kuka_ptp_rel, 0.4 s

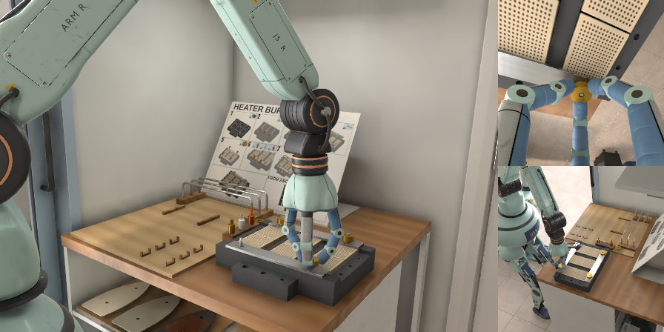R joints 26 28 111 -2 34 74, 402 -224 69, -1 -8 -100, -14 -99 8, 19, tips 0 -17 145, 15 9 146, -16 8 146. Torso joints 291. Base. Camera -246 -577 405, 77 59 -24, 61 -79 2

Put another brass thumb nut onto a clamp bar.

PTP_REL {A1 0.52, A2 1.80, A3 -3.70, A4 1.53, A5 5.70, A6 48.58}
GRIP(3.9)
